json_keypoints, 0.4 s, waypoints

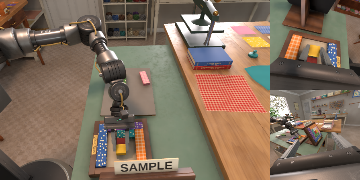R 429 -382 292, 76 65 -7, 65 -75 12, 110. L 599 95 71, 16 -67 -72, -97 -23 0, 36. Base. Camera 708 -221 681, -13 71 -69, 98 17 0
{"right": {"points": [337.9, -460.4, 300.6, 386.1, -333.8, 284.3, 471.2, -430.8, 300.2]}, "left": {"points": [579.5, 175.6, 158.1, 571.7, 88.6, 71.2, 626.3, 101.7, 71.3]}, "base": [0.0, 0.0, 0.000]}

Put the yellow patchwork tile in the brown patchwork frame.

{"right": {"points": [337.8, -460.0, 300.8, 386.0, -333.4, 284.5, 471.0, -430.4, 300.5]}, "left": {"points": [579.5, 177.4, 151.5, 576.3, 91.5, 64.6, 621.7, 102.4, 64.7]}, "base": [1.1, 0.0, 0.000]}
